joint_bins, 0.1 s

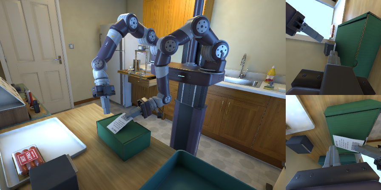R joints -6 66 -8 87 -133 -34 54, 568 -46 166, 12 43 -90, -99 -1 -14, 0. L joints -33 49 61 79 18 -81 -82, 476 -3 127, 92 -24 -30, -31 -1 -95, 0. Torso joints 888. Base. Camera 852 492 469, -65 -68 -34, -73 68 4

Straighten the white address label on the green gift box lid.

123 132 130 125 134 132 126 0 126 135 129 123 131 123 127 0 128 128 128 128
